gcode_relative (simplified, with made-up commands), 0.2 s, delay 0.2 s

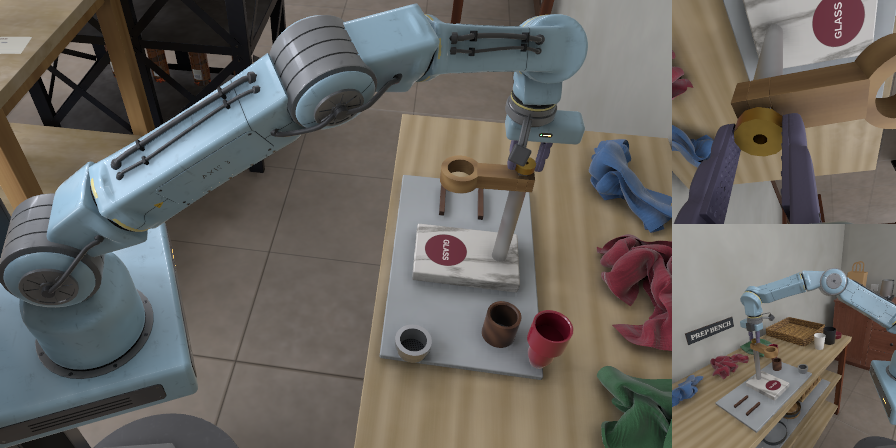R 726 4 261, 0 0 -100, -91 42 0, 29. Base. Camera 243 -598 890, 21 65 -73, 95 -31 -1

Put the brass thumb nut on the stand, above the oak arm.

G91 G1 X3.0 Y2.1 Z-0.1 A0.0 B-0.4 C-15.3 S19.3
